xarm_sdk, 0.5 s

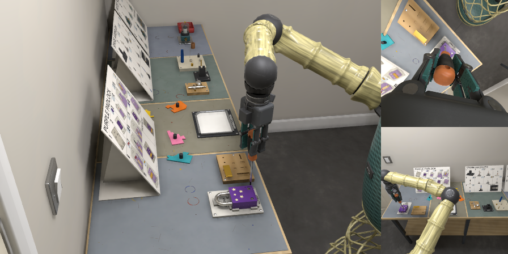R 584 89 206, 1 -1 -100, -62 79 -2, 30. Base. Camera 679 1081 930, 7 -83 -56, -100 -8 -1
arm.set_servo_cartesian([584.2, 88.6, 205.5, -179.1, 0.1, -142.0])
arm.set_gripper_position(231)
base.move(0.0, 0.0, 0.0)

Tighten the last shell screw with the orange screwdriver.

arm.set_servo_cartesian([588.1, 91.0, 191.2, -178.9, 0.6, -142.0])
arm.set_gripper_position(159)
